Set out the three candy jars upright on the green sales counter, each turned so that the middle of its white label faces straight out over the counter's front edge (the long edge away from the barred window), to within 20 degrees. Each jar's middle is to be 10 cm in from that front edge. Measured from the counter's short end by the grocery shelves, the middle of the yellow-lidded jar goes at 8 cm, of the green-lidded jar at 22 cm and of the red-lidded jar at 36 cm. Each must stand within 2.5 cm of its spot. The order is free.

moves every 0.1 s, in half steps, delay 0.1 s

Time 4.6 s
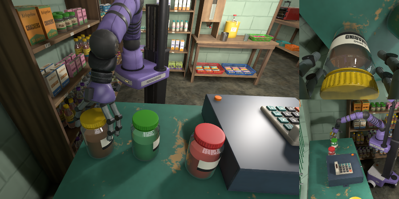C534 R459589342484594470590501455108t518438646i518562646m482562646r482438646e481509441

Rt500514500i500488500m500488500r500512500
Rt500511500i500487500m500487500r500513500
Ri500487500m500487500r500513500
Rt500503500i500488500m500488500r500512500
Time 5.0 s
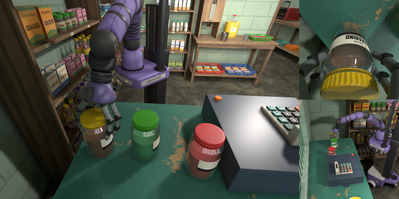C534 R459589342484594470590500455081t518451646i518548646m482548646r482452646e481509441

Rt500503500i500495500m500499500r500505500
Rt500506500i500501500m500501500r500501500
Rt500504500i500486499m500485499r500515499
Rt500519499i500463493m500462493r500537493
Rt500533494i500444481m500444481r500554482
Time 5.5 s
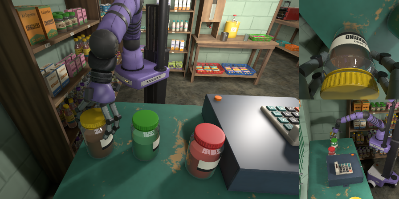C534 R459589342484594470590501455076t518454646i518545646m482546646r482454646e481509441

Rt500536492i500444479m500444479r500557479
Ri500446479m500445480
R500490500m500446480r500558479
R501476502
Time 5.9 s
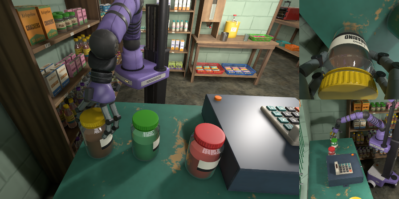C534 R459589342484594470590501455073t519454646i518543646m482544646r482454646e481509441

R500458508498494500500
R500446516498486500500
R499446539500474500500
R502460570500462500500
